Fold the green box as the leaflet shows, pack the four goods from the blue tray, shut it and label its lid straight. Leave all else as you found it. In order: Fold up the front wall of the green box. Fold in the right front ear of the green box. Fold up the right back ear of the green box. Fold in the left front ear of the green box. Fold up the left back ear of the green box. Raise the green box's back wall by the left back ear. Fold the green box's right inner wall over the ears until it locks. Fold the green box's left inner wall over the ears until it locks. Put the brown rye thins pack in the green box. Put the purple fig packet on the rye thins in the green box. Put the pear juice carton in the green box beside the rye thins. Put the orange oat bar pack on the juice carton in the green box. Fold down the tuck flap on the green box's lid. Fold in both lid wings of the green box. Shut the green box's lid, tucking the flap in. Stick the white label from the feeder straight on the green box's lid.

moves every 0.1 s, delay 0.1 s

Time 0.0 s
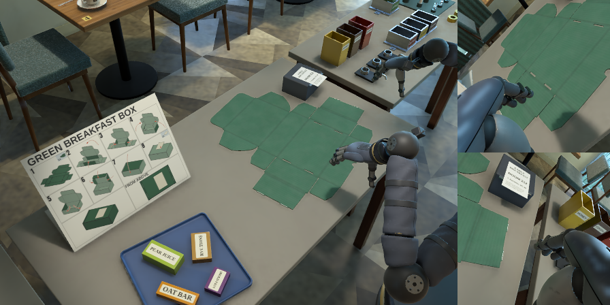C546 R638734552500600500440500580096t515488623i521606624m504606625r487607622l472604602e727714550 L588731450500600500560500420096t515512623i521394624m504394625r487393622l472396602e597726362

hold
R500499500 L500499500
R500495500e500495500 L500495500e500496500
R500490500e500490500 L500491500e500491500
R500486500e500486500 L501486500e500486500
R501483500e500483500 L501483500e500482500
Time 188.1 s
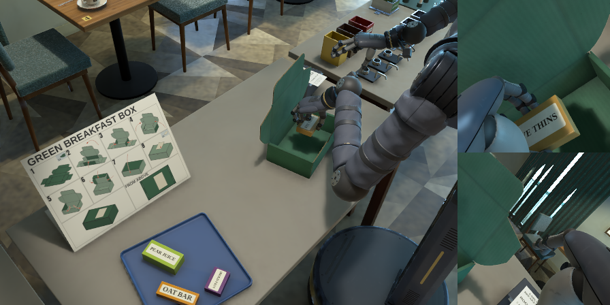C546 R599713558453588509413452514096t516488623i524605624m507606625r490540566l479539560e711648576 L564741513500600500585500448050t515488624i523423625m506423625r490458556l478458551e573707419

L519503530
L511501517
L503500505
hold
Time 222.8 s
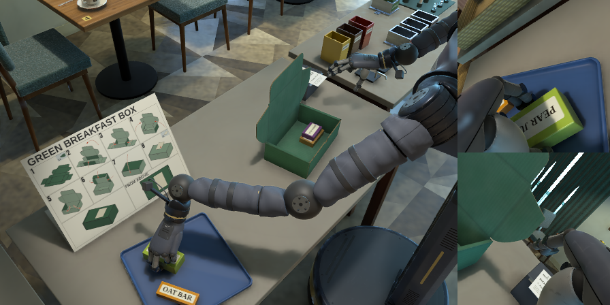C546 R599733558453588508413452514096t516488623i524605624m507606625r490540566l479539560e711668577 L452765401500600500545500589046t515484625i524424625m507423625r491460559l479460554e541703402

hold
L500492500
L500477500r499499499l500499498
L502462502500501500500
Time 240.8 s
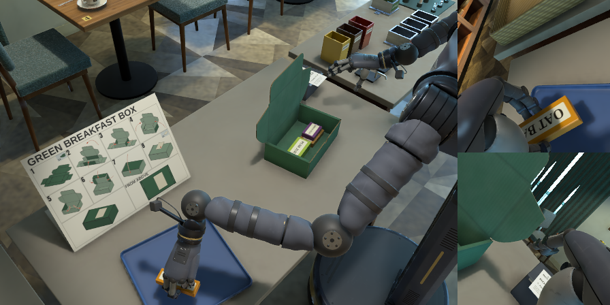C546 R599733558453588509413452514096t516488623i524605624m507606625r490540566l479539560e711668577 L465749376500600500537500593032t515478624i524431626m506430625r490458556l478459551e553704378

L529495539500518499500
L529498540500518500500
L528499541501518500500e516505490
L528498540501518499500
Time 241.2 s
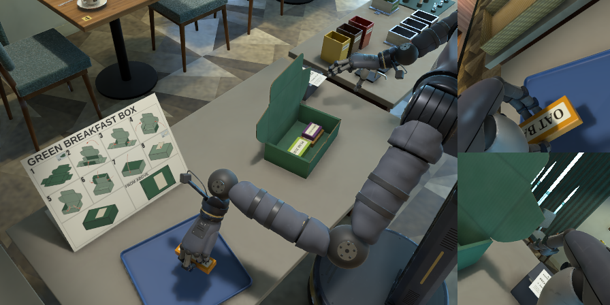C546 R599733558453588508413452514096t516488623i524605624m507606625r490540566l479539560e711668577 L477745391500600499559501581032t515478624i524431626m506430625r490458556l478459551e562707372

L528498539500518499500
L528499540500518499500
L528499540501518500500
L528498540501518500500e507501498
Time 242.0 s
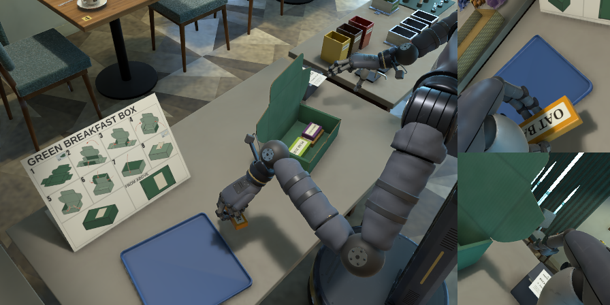C546 R599733558453588509413452514096t516488623i524605624m507606625r490540566l479539560e711668577 L502744426500600499592500539032t515478624i524431626m506430625r490458556l478459551e570710370

L528498540501518500500e499505508
L528497540500518500500
L528498539500518499500
L528498539501518499500t502488498i498507498m500505499r500499499
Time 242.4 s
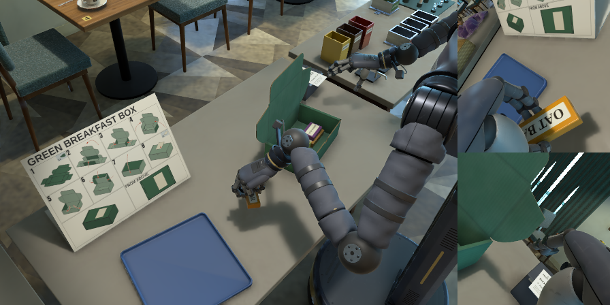C546 R599733558453588509413452514096t516488623i524605624m507606625r490540566l479539560e711668577 L514743443500600499599500513032t515478624i524431626m506430625r490458556l478459551e569712373

L528498539501518500500
L528498540500518500500
L528498540500518500500e494508521
L528498539500518500500e493507521
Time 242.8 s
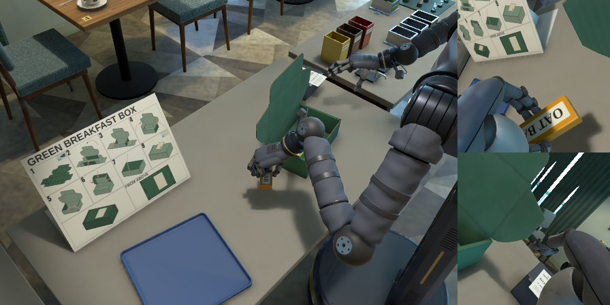C546 R599733558453588509413452514096t516488623i524605624m507606625r490540566l479539560e711668577 L526742460500600499599500486032t516478625i523431625m506431625r490457556l478459551e568716381

L528498539501518499500
L528498539501518499500
L528498540500517500500
L528499540500515500500
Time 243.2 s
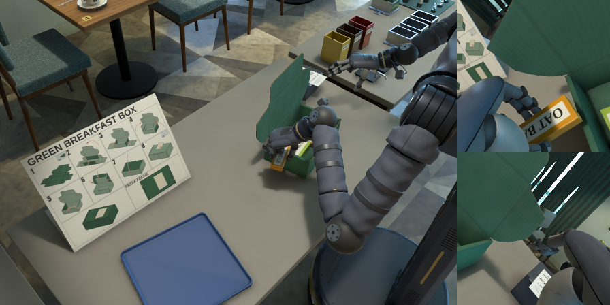C546 R599733558453588508413452514096t516488623i524605624m507606625r490540566l479539560e711668577 L538741477500600500591500460032t516478625i523431625m506431625r490457556l478459551e566720391

L528500541500510499500t500488498
L528501540501506500500e504509539
L525502536501503500500
L519503528
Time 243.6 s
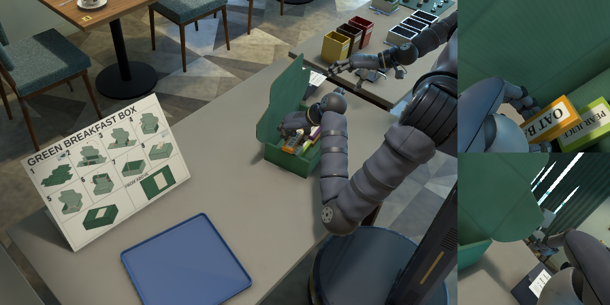C546 R599733558453588509413452514096t516488623i524605624m507606625r490540566l479539560e711668577 L551741495500600499584500445032t515478625i523431625m506431625r490457556l478459551e567724407

L510502516
L503500505
hold
hold
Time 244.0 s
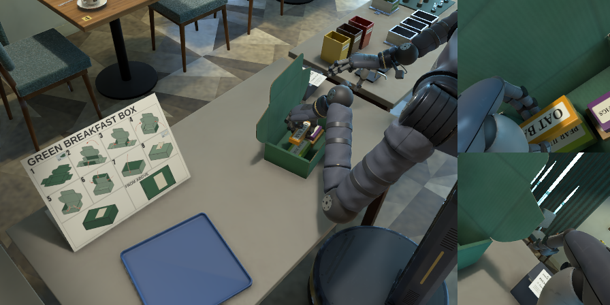C546 R599733559453588508413452514096t516488623i524605624m507606625r490540566l479539560e711668577 L556742503500600500583500445032t515478625i523431625m506431625r490457556l478459551e569726415

L500500499
hold
hold
L500500499
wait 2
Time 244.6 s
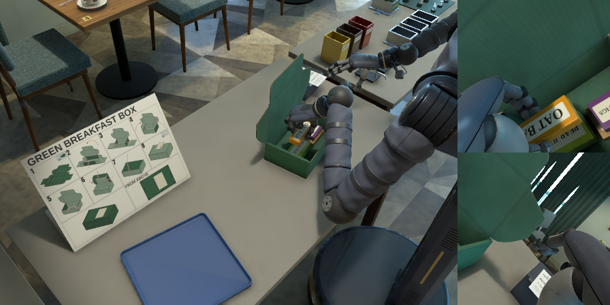C546 R599733558453588508413452514096t516488623i524605624m507606625r490540566l479539560e711668577 L556742502500600500583500445032t515478625i523431625m506431625r490457556l478459551e569726414

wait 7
L500513500
L501526500t500487497i500506499
L501530500
L500527500t500491498i500504499m500503499
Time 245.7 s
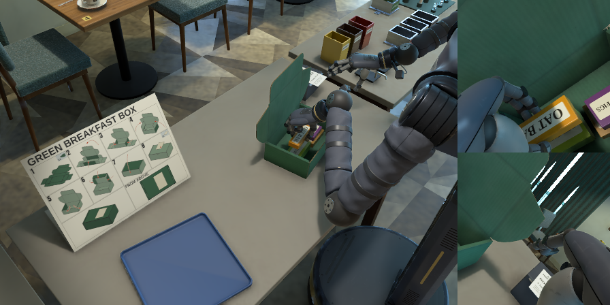C546 R599733558453588508413452514096t516488623i524605624m507606625r490540566l479539560e711668577 L556748502500600500583500445032t515478625i523431625m506431625r490457556l478459551e571726412

L500520500t500497500i500502500m500502500
L500512500t501501500i499500500m500499500
Lt501502500i499498500m500498500
Lt500503500i499497500m500497500
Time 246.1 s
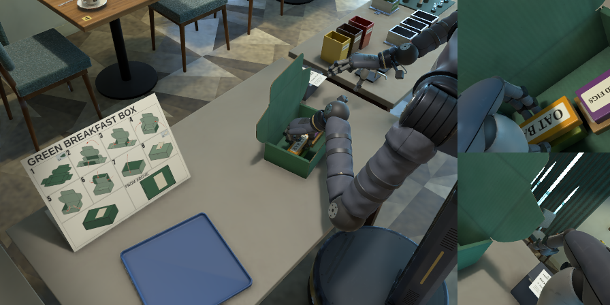C546 R599733558453588508413452514096t516488623i524605624m507606625r490540566l479539560e711668577 L556756502500600500583500445034t515479625i523430626m506430626r490457556l478459551e573727410

Lt500504500i500496500m500496500
Lt500507500i501492500m500493500r500502504l500500503
Lt500505500r500501504l500501503
Lr500502507l501502506
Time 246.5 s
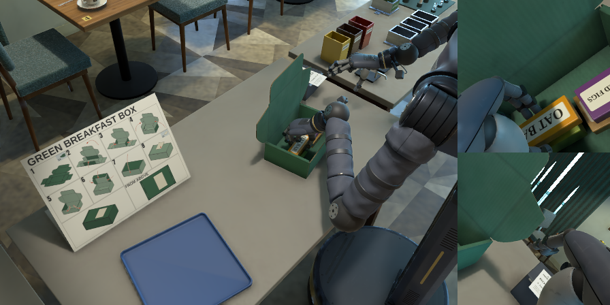C546 R599733558453588508413452514096t516488623i524605624m507606625r490540566l479539560e711668577 L556757502500600500583500445044t515483625i523425626m506425626r490458556l478459551e573727410

Ll500501504
Lm500499500r500500504l500500503
Lr500500502l500500502
Lr500500502
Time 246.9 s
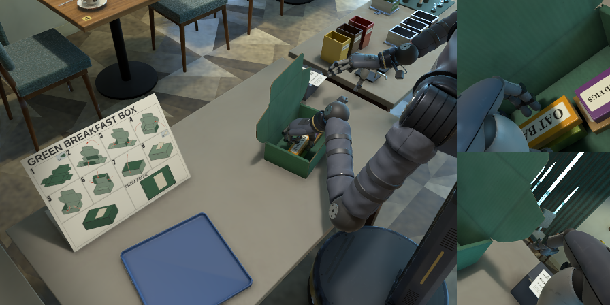C546 R599733558453588508413452514096t516488623i524605624m507606625r490540566l479539560e711668577 L556757502500600500583500445051t515486625i524420626m506421626r490459564l478460557e573727410

hold
Lr500500502l501500501
hold
Lt500499500
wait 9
R500497500 L499497500e496496501
R500490500e500491500 L499490500e496489501
R500482500e500483500 L500482500e498482501
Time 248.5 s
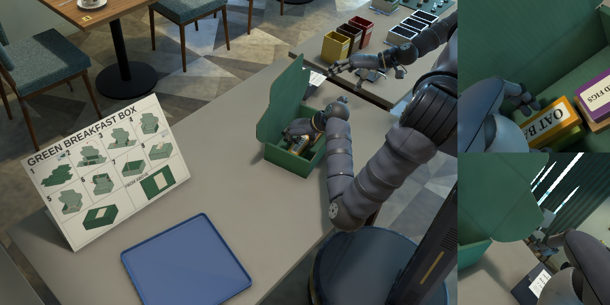C546 R599733558453588508413452514096t516488623i524605624m507606625r490540566l479539560e711667577 L556756502500600500583500445051t515486625i524420626m506421626r490460566l479460559e572727410

R500476499e500477500 L500476500e500479501
R500474499e500476501 L500474500e500479502
R500478500e500478501 L500478500e500480501
R500480500e500480500 L500480500e500480501
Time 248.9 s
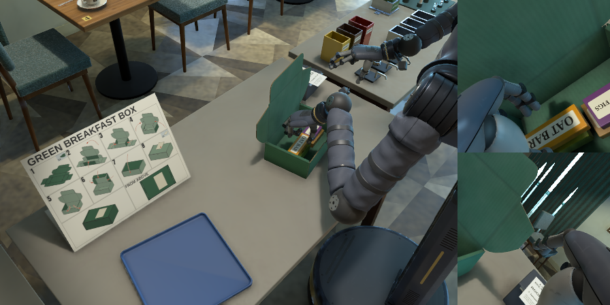C546 R599723558453588509413452514096t516488623i524605624m507606625r490540566l479539560e711658577 L556747502500600500583500445051t515486625i524420626m506420626r490460566l479460559e572718410

R500482500e500482500 L500482500e500480500
R500488500e500487499 L500487500e501481499
Le501489499
hold
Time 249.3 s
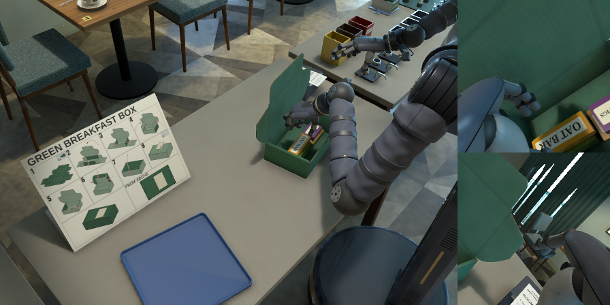C546 R599716558453588509413452514096t516488623i524605624m507606625r490540566l479539560e711650577 L556739503500600500583500445051t515486625i524420626m506420626r490460566l479460559e572710410

R500500500
hold
hold
hold
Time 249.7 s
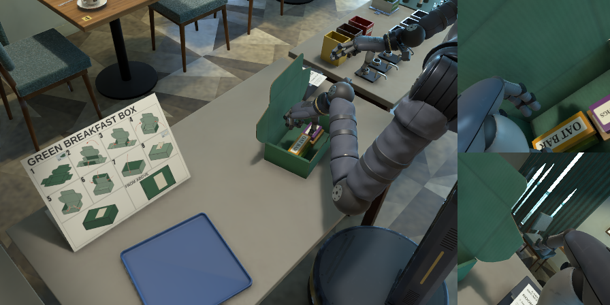C546 R599716558453588508413452514096t516488623i524605624m507606625r490540566l479539560e711650577 L556739503500600500583500445051t515486625i524420626m506420626r490460566l479460559e572709410

hold
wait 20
R491496489500501502500 L501501495502500499500t500493500i500507500m500507500
R481492478500502505500 L502501490504500497500t500495500i500506500m500506500
R474489469501503508500 L503501485506500496500t500494499i500503499m500503499r500500499
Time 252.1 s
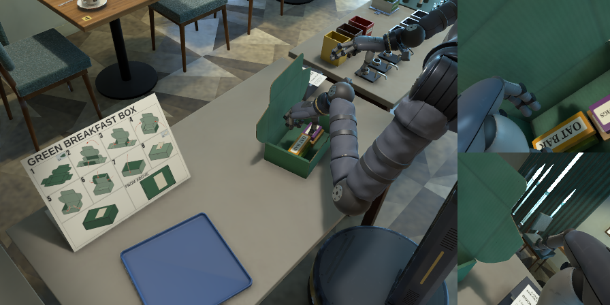C546 R598715557452587509414451514096t515488623i524605624m507606625r490540566l479539560e711653576 L556739502501600501583500445048t515485625i524422626m506422626r490460566l479460559e572709408

R470486467501503510500 L504501483507500495500i500504500m500503500r500501500
R471482474500504512500 L505502482508500495500t500496500i500505500m500505500
R473479483500506514500 L505503482508500495500t500497500
R471477485500507514500e479543479 L505503482508500495500t500497500i500504500m500505500
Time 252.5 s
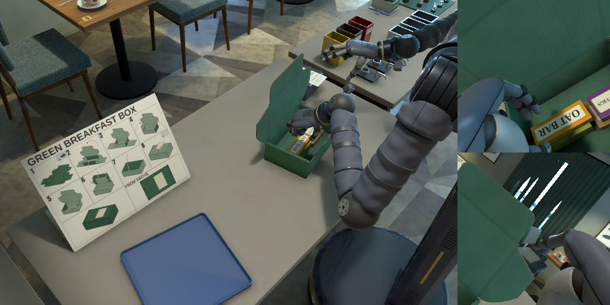C546 R585709545441580512422440518096t516488623i524605624m507606625r490540566l479539560e705673570 L558740495507599511583500445036t515478624i524428626m506428625r490460566l479460559e574708397

R468477482499506513500e471544477 L505502483508500495500t500499500i500501500m500501500r500499500
R464480477499505512500e464545473 L504502482508500494500t500495499i500503499m500503499r500499499
R463484473499505510500e459544468 L503503482507500494500t500499500i500501500m500501500
R462488471499505509500e456539464 L504503482507500495500t500496499i500503499m500503499
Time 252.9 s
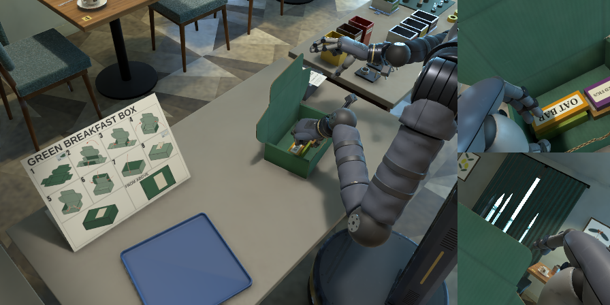C546 R571699537428567517437426525096t516488623i524605624m507606625r490540566l479539560e693692560 L560741488515596523583500445029t515475624i524432625m506432625r490460566l479460559e576703383

R462492471499505508500e457533462 L504503483508500495500t500500501i500500501m500499500r500500501
R466495474498504508500e462526464 L504503485507500496500t500497500i500501500m500501500r500501500
R473497478498503506500e470518469 L503502489505500497500t500502500i500499500m500499500
R484498488499502504500e483509482 L502501494503500498500t500501500m500499500
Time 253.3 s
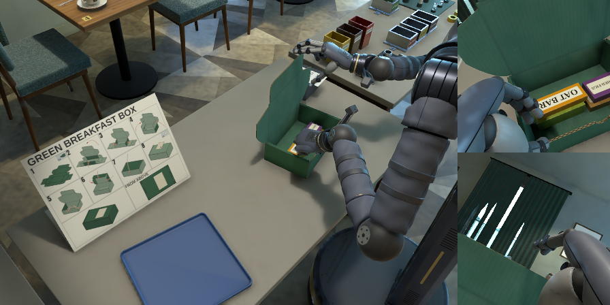C546 R555695525421558522449420531096t516488623i524605624m507606625r490540566l479539560e675707545 L562742481522592533583500445025t515473624i524433626m506433625r490460566l479460559e577697371

R495499497 Li500499500
Lr500499500
hold
hold
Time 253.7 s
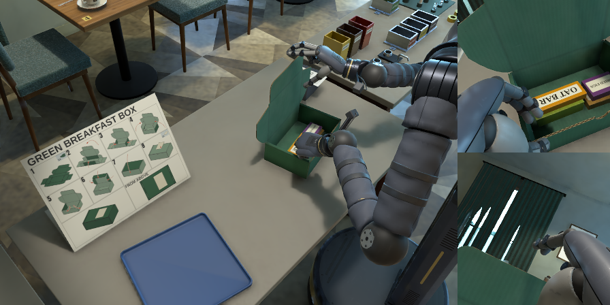C546 R551694522420555523452418532096t516488623i524605624m507606625r490540566l479539560e671709540 L563742480524591535583500445027t515474624i524433625m506432625r490460566l479460559e577695368

hold
hold
R500500500
hold
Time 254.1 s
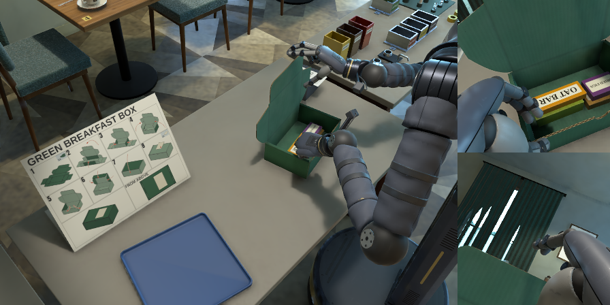C546 R551694522420555522452418532096t516488623i524605624m507606625r490540566l479539560e671709540 L563742480524591535583500445027t515474624i524433625m506432625r490460566l479460559e577695368

hold
hold
hold
hold
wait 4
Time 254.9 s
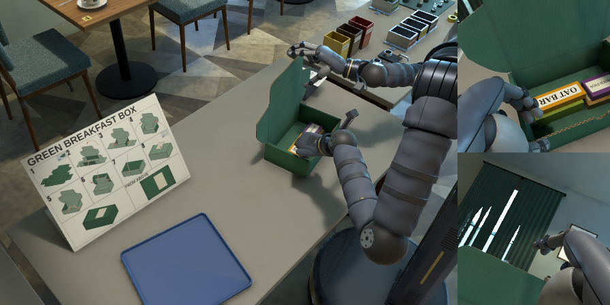C546 R551694522420555522452418532096t516488623i524605624m507606625r490540566l479539560e671709540 L563742480523591535583500445027t515474624i524433625m506432625r490460566l479460559e577695368

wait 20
L502512503t500497500i500503500m500502500
L505523506t500495500i500504500m500504500
L506525507i500504500
L504520505t500496500i500504500m500504500
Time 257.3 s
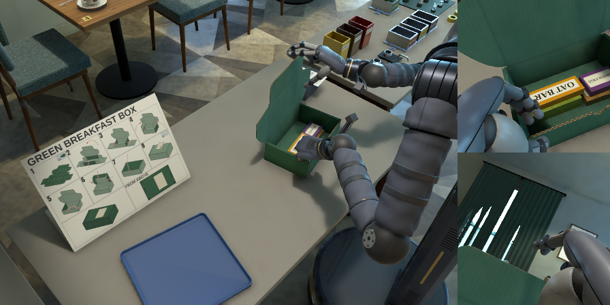C546 R551694522420555522452418532096t516488623i524605624m507606625r490540566l479539560e671709540 L564748482524591535583500444021t515471624i524436625m506435625r490460566l479460559e580697370

L503513503t500496500i500504500m500504500
L501507501t500496500i500505500m500504500
Lt500496500i500505500m500504500
R499502501 Lt500496500i500505500m500504500
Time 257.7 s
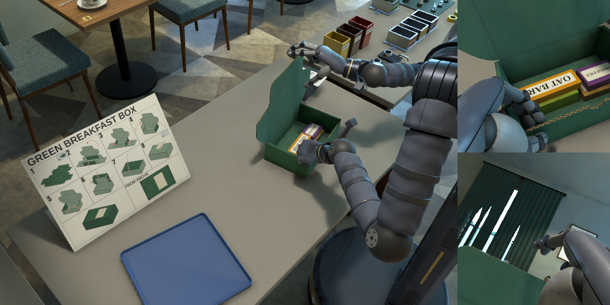C546 R551694522420555522452418532096t516488623i524605624m507606625r490540566l479539560e671709540 L565753483523591535583500444011t515466624i524441625m506440625r490460566l479460559e582699372

R494510505 L501501501t500496500i500505500m500504500
R489519508 Lt500501500i500505500m500504500
R490522506 Li500505500m500504500
R495521503 Lm500504500
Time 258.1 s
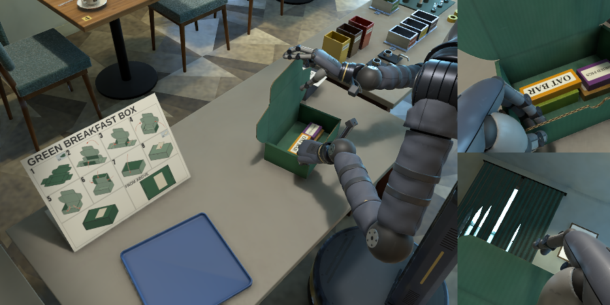C546 R549698524420555523452418532096t516488623i524605624m507606625r490540566l479539560e670709540 L565753483523591535583500445004t515464625i524446626m506444625r490460566l479460559e582699372

R505515497 Lm500504500
R513508492 Lt500491498i499504499m500502499
R516505489e512500497 L501501500t501483495i498507497m500504497r500500497l500500498
R516506490 Lt502478492i497510495m499507495
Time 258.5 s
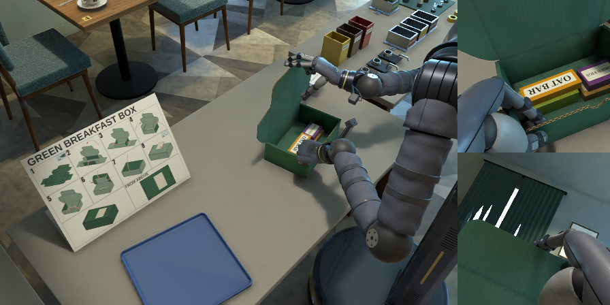C546 R551705522420555522453418532096t516488623i524607624m507606625r490540566l479539560e673710537 L565753483523591535583500445000t515463624i524449626m506448625r490460566l479460559e583700372

R515508490 Lt502481492i497510495l501500497
R515510490 Lt502480492i497512495m499508496r500500497
R513513491i499495502 Ll501499498
R512517493i499492503 Lr500500497l500500498
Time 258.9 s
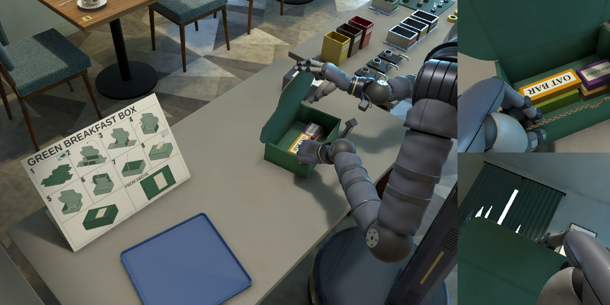C546 R556707518419555522453418532096t516488623i524611622m507606625r490540566l479539560e679710536 L565753483523591535583500445000t515462624i524449625m505449624r490459563l479460556e582699372

R510521494i499489504 Lr500500497l500500498
R509524496i498485506
R506528499i497481508 Lr500500497l500499498
R503534503i496476509
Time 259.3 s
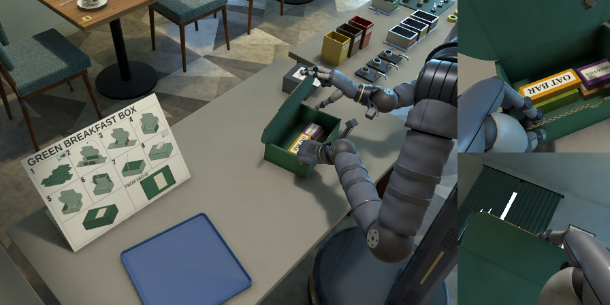C546 R562711515418552523455416531096t516488623i526620618m507609625r490540566l479539560e684710534 L565753483523591535583500445000t515461624i525449626m505448624r490459560l479460554e582699372

R499534505i496475509e499500503
R497526505i497484504 Lr500499498l500499498
R495524505i498488503m499498500
R492522507i498491502
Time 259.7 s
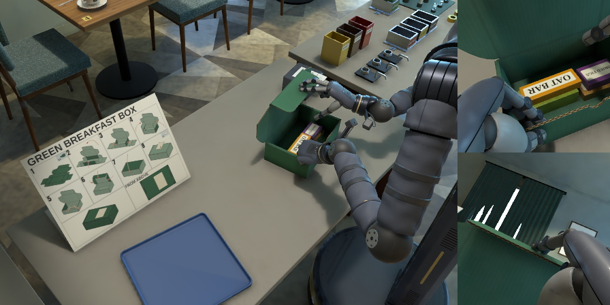C546 R562723516419554522453417531096t516488623i524600626m507607625r490540566l479539560e684710534 L565753483523591535583500445000t515462624i525449626m505449624r490459557l478459552e582700372

R490519508i498494501 Li496512494r499499499
R490515508i499497501
R494510505i499499500
R497505503i500501500m499494502
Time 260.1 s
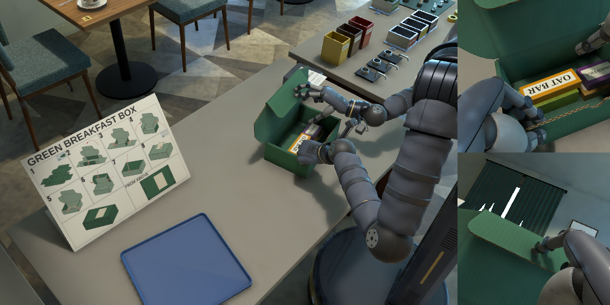C546 R559729518419554523453417531096t516488623i522598627m507610624r490540566l479539560e681710535 L565753483523591535583500445000t515462624i525450625m505449624r490458556l478458551e582700372

Ri500502499
Ri501504499m499492502 Lt501483494i495511496m501506498r500499499
R499502501i501505498m499492502 Lt502481493i495512495m500506497
Ri501507498m499491502 Lt502480492i495513494m500507496
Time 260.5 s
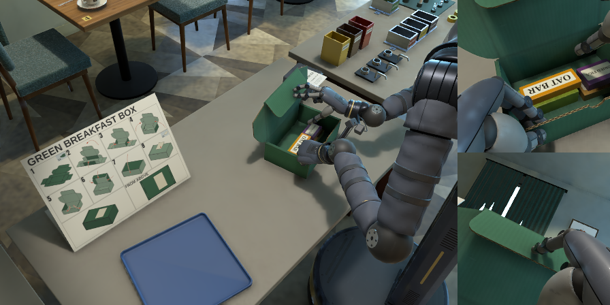C546 R558730518419555523453418532096t516488623i522598627m507610625r490540566l479539560e680710535 L565753483523591535583500445000t515462624i525449625m506449624r490458556l478458551e582700372

Rm499491502
Rm499490501 Lt502483493i497511495m500505497
Rm499490501 Lt502487495i499510496m500504498
hold
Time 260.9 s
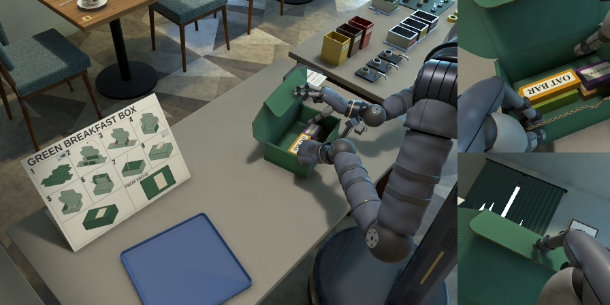C546 R559730518419555523453418532096t516488623i523605625m506607625r490540566l479539560e680710535 L565753483523591535583500445000t515462624i522449625m506448624r490457556l478458551e582700372

Rm499492502
Lt501484495i497511496m499505498
Lt501482493i496512495m499506497
Lt502480492i496513494m499507497
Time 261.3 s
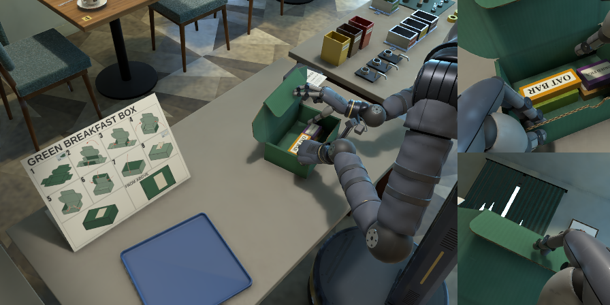C546 R559730518419555523453418532096t516488623i523605624m506605626r490540566l479539560e680710535 L565753483523591535583500445000t515462624i524449626m506449624r490457556l478458551e582700372

R502499499 Lt501489496i498507497m500504498
R507492496m499494501 Lt500499500i500501500m501500500
R511485493 Lt500501500i500498500m500498500
R511480493m500497500 Lt500503500i500497500m500497500
